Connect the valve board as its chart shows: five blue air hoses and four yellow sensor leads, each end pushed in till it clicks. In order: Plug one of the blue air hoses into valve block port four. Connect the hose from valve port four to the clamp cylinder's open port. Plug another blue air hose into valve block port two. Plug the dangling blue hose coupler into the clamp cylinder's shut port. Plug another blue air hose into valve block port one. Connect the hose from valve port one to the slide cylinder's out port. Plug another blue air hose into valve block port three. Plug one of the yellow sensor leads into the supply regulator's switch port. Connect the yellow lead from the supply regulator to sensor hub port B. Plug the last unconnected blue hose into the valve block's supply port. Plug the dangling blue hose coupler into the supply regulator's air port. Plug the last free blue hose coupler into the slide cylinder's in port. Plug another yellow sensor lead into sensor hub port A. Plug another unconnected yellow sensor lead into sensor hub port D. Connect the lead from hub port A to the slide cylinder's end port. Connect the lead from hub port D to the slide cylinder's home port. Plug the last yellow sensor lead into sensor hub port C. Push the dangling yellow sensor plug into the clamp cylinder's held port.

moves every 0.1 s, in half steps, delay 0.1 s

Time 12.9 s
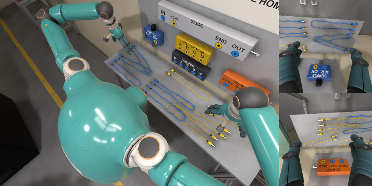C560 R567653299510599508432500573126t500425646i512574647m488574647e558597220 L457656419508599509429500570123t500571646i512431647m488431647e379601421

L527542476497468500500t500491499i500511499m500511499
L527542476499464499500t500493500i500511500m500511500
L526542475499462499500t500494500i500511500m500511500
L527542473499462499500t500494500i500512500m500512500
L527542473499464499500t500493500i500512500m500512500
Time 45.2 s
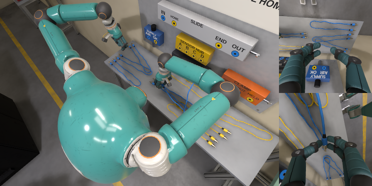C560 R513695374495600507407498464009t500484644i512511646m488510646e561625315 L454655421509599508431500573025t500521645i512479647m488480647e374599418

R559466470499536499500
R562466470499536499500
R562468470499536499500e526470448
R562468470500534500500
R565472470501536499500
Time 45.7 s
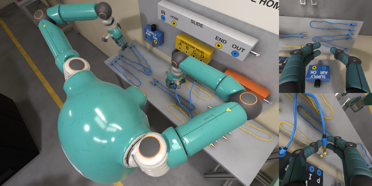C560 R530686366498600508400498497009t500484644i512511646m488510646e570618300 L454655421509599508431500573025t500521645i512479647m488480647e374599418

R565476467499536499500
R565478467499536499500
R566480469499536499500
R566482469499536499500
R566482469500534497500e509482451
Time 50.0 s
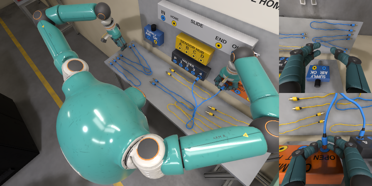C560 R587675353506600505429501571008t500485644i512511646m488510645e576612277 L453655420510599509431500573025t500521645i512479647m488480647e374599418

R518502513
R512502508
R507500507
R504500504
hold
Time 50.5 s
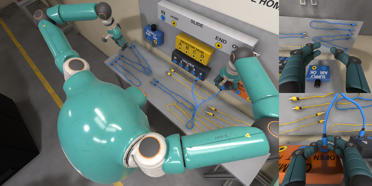C560 R587674352506600506429500571008t500485644i512511646m488510645e576612276 L454655421509599508431500573025t500521645i512479647m488480647e374599418

hold
Rt500523488i500481491m500482491
Rt500508497i500493498m500494498
Rt500499500i500501500m500501500
Rt500498500i500502500m500502500
Rt500497500i500503500m500503500
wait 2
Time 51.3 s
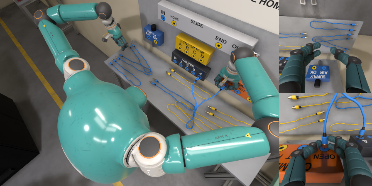C560 R588674353507600506429500571015t500481644i512514646m488512646e576611275 L454655421509599508431500573025t500521645i512479647m488480647e374599418

Rm500502500
Rt500502500
R498502496504502496500t500503500
R497500492508504491500
R494500492510504492500
R495502493508504494500
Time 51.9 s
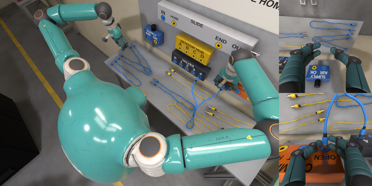C560 R587674352511599510431501572015t500483644i512515647m488515646e576611271 L454655421509599508431500573025t500521645i512479647m488480647e374599418

R497502494i500500499m500499500
hold
R500500500
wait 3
R501500501m500498499
hold
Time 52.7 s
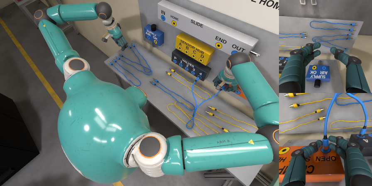C560 R587675351513598512432500573014t500483644i512516646m488515646e576611270 L454655421509599508431500573025t500521645i512479647m488480647e374599418

hold
Rt500502501i500498501m500502501
Ri500497501
Rt500503501
Rt500504498i500496498m500496499
Rt500515492i500487494m500487495
R500502500t500525486i500479490m500479491
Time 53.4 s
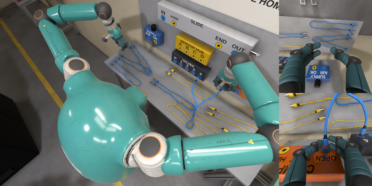C560 R587675351513598512432500573012t500485645i512515647m488515646e576611270 L454655421509599508431500573025t500521645i512479647m488480647e374599418

Rt500527484i500477489m500479490
Ri500477489m500479490
hold
R500500500499500501500i500477489
R500500500497500503500
R500498500495500506500
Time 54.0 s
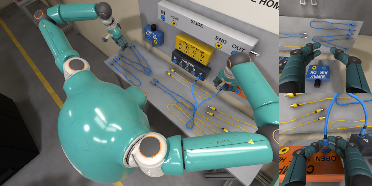C560 R587675351513598512432500573009t500487644i512514646m488513645e576611270 L454655421509599508431500573025t500521645i512479647m488480647e374599418

R501498501495500506500
hold
hold
hold
R504502501t500528484i500475487m500477489
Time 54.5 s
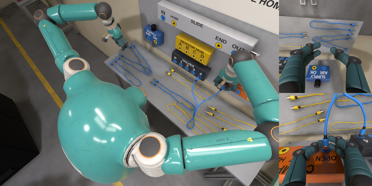C560 R587675352510599509432500573009t500487644i512514646m488513645e576611272 L454655421509599508431500573025t500521645i512479647m488480647e374599418

R507502504
R513502509
R516502515
R519502518
R522502517
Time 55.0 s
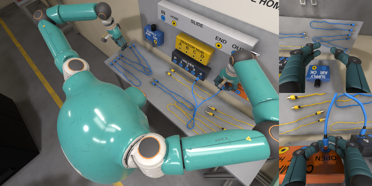C560 R588675352509599509432500573009t500487644i512514646m488513645e576612274 L453655421509599508431500573025t500521645i512479647m488480647e374599418

R522502517501500499500
hold
hold
hold
R512502508
R506502503
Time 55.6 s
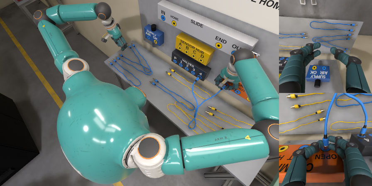C560 R588675353509599508431500572009t500487644i512514646m488513645e576612274 L453655421509599508431500573025t500521645i512479647m488480647e374599418

R503502500
R499500499
R499500499
hold
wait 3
R498502496
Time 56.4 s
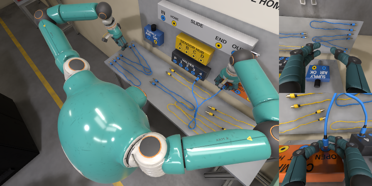C560 R588675352510599510431500573009t500487644i512514646m488513645e576612273 L454655421509599508431500573025t500521645i512479647m488480647e374599418

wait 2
R500502497t500515493i500487495m500488495 L514516494500494500500
R500500497t500501500i500499500m500499500 L529530489500488500500
R490486488t500499500i500501500m500501500 L536540487499478501500
R478468474t500497500i500502500m500502500e499474475 L538540486499468501500
R465452458t500497500i500504500m500503500e497464459 L539540484500464500500
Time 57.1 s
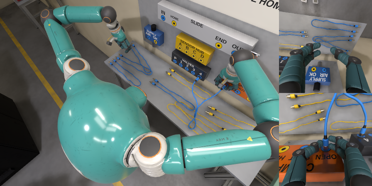C560 R587674351510599509431500573011t500486644i512515646m488515646e576611272 L459661420508599509425500566025t500521645i512479647m488480647e380603422

R461446445t500495500i500505500m500504500 L538540486499464499500
R463452431t500496501i500504500m500504501 L538540486499464499500e552520523
R468462417499500501500t500496501m500503501 L539542487499464499500e553524522
R472472409 L539540487499464499500
R474480406t500498501m500502500 L538542486499464499500
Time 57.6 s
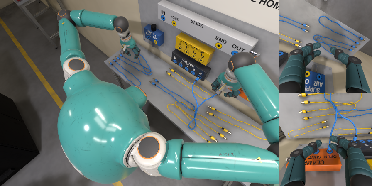C560 R577661335510599509432500573021t500481645i512519646m488519646e574603255 L469671416505599510407501537025t500521645i512479647m488479647e394610430

R476482405 L539540487499464499500
R476484405i500501500 L538540486499464499500
R479486413 L536540487499464499500
R479488422497500503500 L536540487499464499500
R484490440 L536542487500464500500
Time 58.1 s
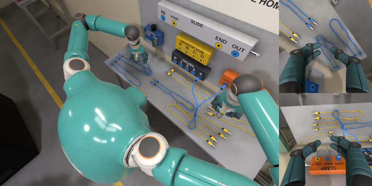C560 R570657310510599509432500573024t500479646i512520646m488520646e565599230 L479683412502600510400502504025t500521645i512479647m488479647e409619433

R491494457 L536542487500464500500
R495498476 L539542487499464499500
L539542487500464497500
L536542487500464497500
L535544488499464499500
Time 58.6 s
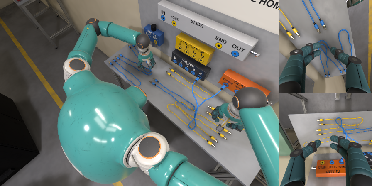C560 R567655300509599509431500573024t500479646i512521646m488520646e559597221 L490695407499600509406502467025t500521645i512479647m488479647e425631433

L534544490499466499500e536528493
L532546489500466497500e535528491
L531550490500466497500
L525554490500468497500
L518548492500480497500
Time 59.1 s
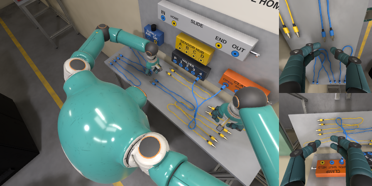C560 R567655300509599508431500573024t500479646i512521646m488520646e559598221 L498707404497600508420502440025t500521645i512479647m488479647e433638431

L511540497
L504524498500498500500
L503508500
hold
L500500500
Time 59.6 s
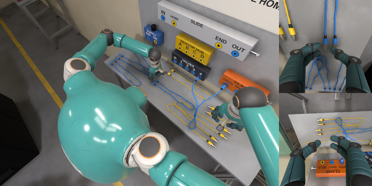C560 R567655300509599508431500573024t500479646i512521646m488520646e559598221 L501715403497600508426503433025t500521645i512479647m488479647e436643429

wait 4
R501500501
hold
hold
hold
L504516498500494500500t500498500i500502500m500502500
L507532498500490500500t500492497i500506498m500506498
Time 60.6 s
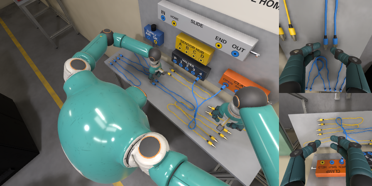C560 R568655300509599508431500573024t500479646i512521646m488520646e559598221 L501716403497600508426503433025t500521645i512479647m488480647e436644428

L504538498500492500500t500497499i500503499m500503499
L503536500500494500500t500491497i500508498m500508498
R500498500 L500530500t500500501i500501500m500501500
L500522500t500494498i500505499m500505499
L500516500t500506503i500496502m500496502
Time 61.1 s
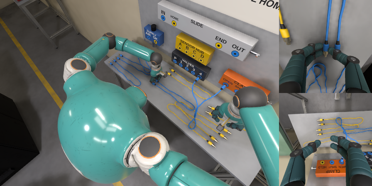C560 R568655300509599508431500573024t500479646i512521646m488520646e559598221 L502725403496600507430503428011t500514644i512486645m488486645e437649427

L500510500t500506502i500496502
L500508500t500507503i500495502m500495502
Lt500505502i500497501m500503500
Lt500503502i500498501m500505500
Lm500506500
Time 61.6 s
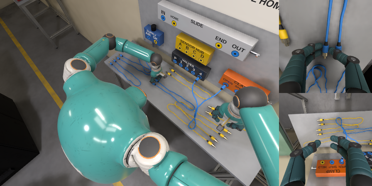C560 R568655300509599508431500573024t500479646i512521646m488520646e559598221 L502725403497600507430503428015t500516644i512484646m488483647e437649427

Lt500503501m500501500
Lt500496499i500504499m500505498
Lt500489496i500510497m500510496
Lt500483493i500514495m500514494
L499504501i500512495
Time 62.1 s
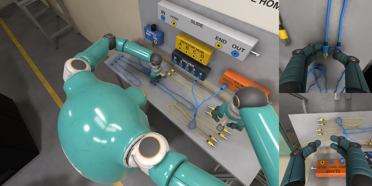C560 R568655300508599508431500573024t500479646i512521646m488520646e559598221 L502725403497600507430503429011t500515644i512486645m488487646e437650427

L499498501i500512495m500514494
L499490501
L500482500
L500474500
L500470500
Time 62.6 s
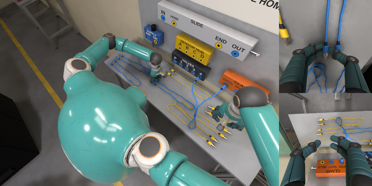C560 R568655300509599508431500573024t500479646i512521646m488520646e559598221 L502723403497600507430503428010t500514644i512487645m488487646e437648427

L500470500e500478506
L500476500
L500486500
L499496499
hold
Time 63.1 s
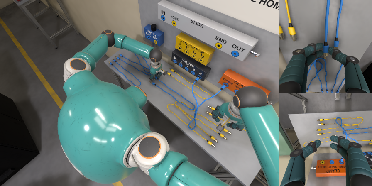C560 R568655300509599508431500573024t500479646i512521646m488520646e559597221 L502717403497600507430503428010t500514644i512487645m488487646e437644428

hold
L506484497500510500500
L510466495500520500500
L515460492500528500500
L517468491499534501500
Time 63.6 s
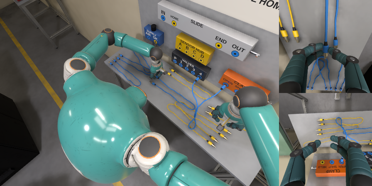C560 R568655300509599508431500573024t500479646i512521646m488520646e559597221 L504712402497600508424503436010t500514644i512487645m488487646e437642428

L519472488500536503500
L521474486501536501500
L523476486500536500500
L525478485500536500500
L526478486500536500500
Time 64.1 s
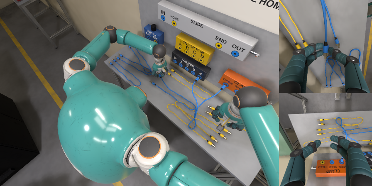C560 R568655300509599508431500573024t500479646i512521646m488520646e559597221 L510704399500600508405502468010t500514644i512487645m488487646e444637427

L528480485499536501500
L528480485501536501500
L528482485501536501500
L528482485500536500500
L528482485500536500500e525482490
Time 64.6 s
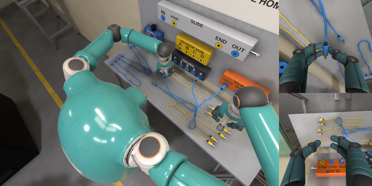C560 R568655300509599508431500573024t500479646i512521646m488520646e559597221 L517699394501600508400501502010t500514644i512487645m488487646e451634425

L530482484500536500500
L529484486500534500500
L529486486500536500500
L531484487501536501500
L532484486501536501500
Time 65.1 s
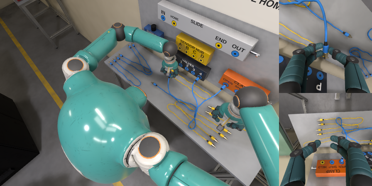C560 R568655300509599508431500573024t500479646i512521646m488520646e559597221 L525695390504600508406501535010t500514644i512487645m488487646e458631422

L531484487500536500500
L531488490500534500500
L534488493501536499500
L537490495503536500500
L538494502501534501500
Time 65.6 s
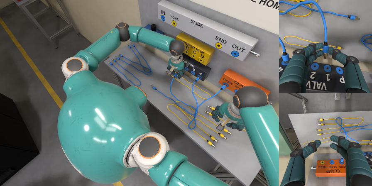C560 R568655300509599508431500573024t500479646i512521646m488520646e559597221 L534691388506600507423500564010t500514644i512487645m488487646e464629417

L539500508500526500500
L533502514500514500500t500484493m500513495
L520502510501506499500
L507502504
L501500501
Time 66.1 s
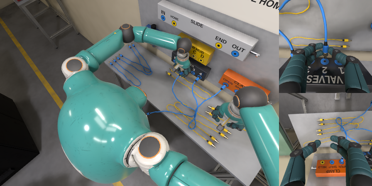C560 R568655300509599508431500573024t500479646i512521646m488520646e559597221 L541691390507600506432500574010t500514644i512487645m488487646e468629414

hold
L500500500
hold
hold
L500500500499500501500
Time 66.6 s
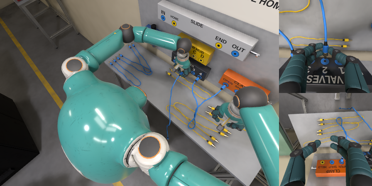C560 R568655300509599508431500573024t500479646i512521646m488520646e559597221 L541691390507600507432500574010t500514644i512486645m488487646e468629414

hold
hold
hold
L501500501
L507502507501502499500
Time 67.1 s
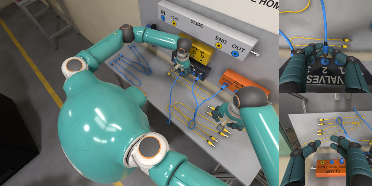C560 R568655300509599508431500573024t500479646i512521646m488520646e559597221 L542691390506600506432500574010t500514644i512487645m488487646e468629414

L512502511
L512502511
L510502509500502500500
L507504507
L507504507
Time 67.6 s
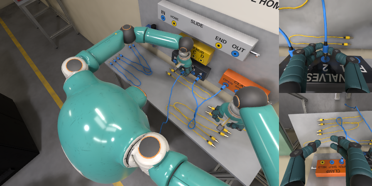C560 R568655300509599508431500573024t500479646i512521646m488520646e559597221 L544692392507600506434500575010t500514644i512487645m488487646e470629413

L507504507
L507502507
L506500505
hold
hold
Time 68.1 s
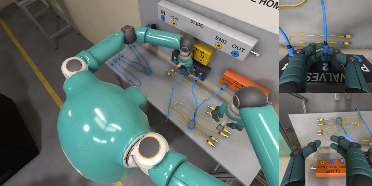C560 R568655300509599508431500573024t500479646i512521646m488520646e559597221 L545693393507600506434500575010t500514644i512486645m488488646e470630412

hold
hold
hold
hold
Lt500483492i500512496m500511496
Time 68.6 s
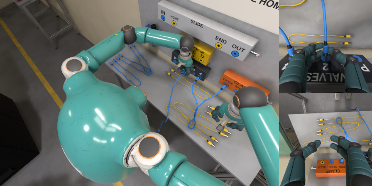C560 R568655300509599508431500573024t500479646i512521646m488520646e559597221 L545693393507600506434500575010t500514644i512486645m488488646e470630412

hold
L505500507t500475486i500519492m500518492
L509502511t500471482i500523489m500522489
L513502515t500470481i500524488m500524488
L518500522m500523489
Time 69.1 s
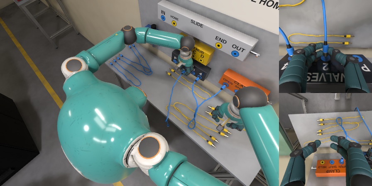C560 R567655300509599508431500573024t500479646i512521646m488520646e559597221 L546693394506600506434500575009t500513644i512486646m488488646e471630412

L521500525t500471482i500525488
L521500527t500472483i500524488m500525487
L523500529
L523500529
hold
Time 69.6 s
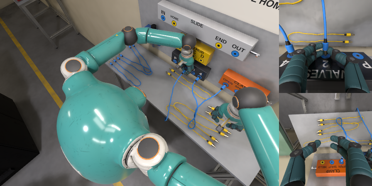C560 R567655300509599509431500573024t500479646i512521646m488520646e559597221 L547692395505600505434500575008t500512643i512487646m488488646e472630410

hold
L514504518
L506504511
L502504504e493492507
L499504501
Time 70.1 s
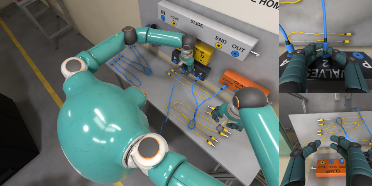C560 R568655300509599508431500573024t500479646i512521646m488520646e559597221 L547692395507600506434500575008t500512643i512487646m488488646e471629411

L499504499
hold
hold
hold
hold
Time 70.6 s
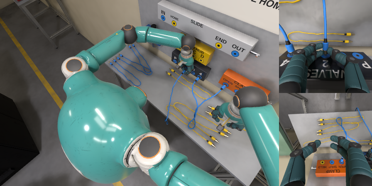C560 R568655300509599508431500573024t500479646i512521646m488520646e559598221 L547692395507600506434500575007t500512643i512487646m488488646e471629412

hold
hold
hold
Lt500474485i500523489m500524488
Lt500487494i500511496m500512495
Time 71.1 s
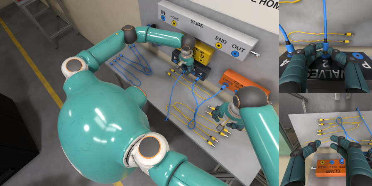C560 R568655300509599508431500573024t500479646i512521646m488520646e559598221 L547692395507600506434500575008t500512643i512487646m488488646e471629412

Lt500501500i500500501m500500501
Lt500502500i500498500m500499500
Lt500502500i500497500m500497500
L497504500t500501500
Lt500501500
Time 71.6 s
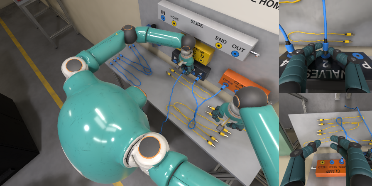C560 R568655300509599508431500573024t500479646i512521646m488520646e559598221 L547693395507600506434500575014t500515643i512484646m488485646e471629412

hold
L500500500
L499500499503498497500
L496498496507496493500
L494500495508496491500
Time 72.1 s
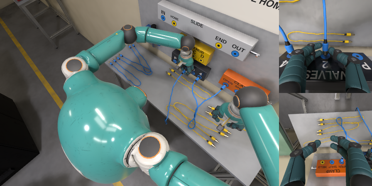C560 R568655300509599508431500573024t500479646i512521646m488520646e559597221 L547693395509599509433500574015t500516643i512483646m488484646e470629413

L495500493507498493500t500499500
L497502494504498496500
Lt500500501i500499500m500498500
hold
hold
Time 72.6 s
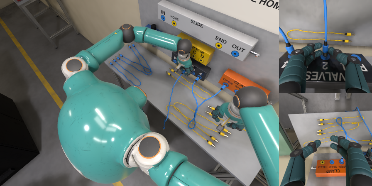C560 R568655300509599508431500573024t500479646i512521646m488520646e559597221 L546693394513598512431500573016t500516644i512483646m488483646e469629414

Lt500501500
hold
hold
Lm500499500
Lt500502501i500499500
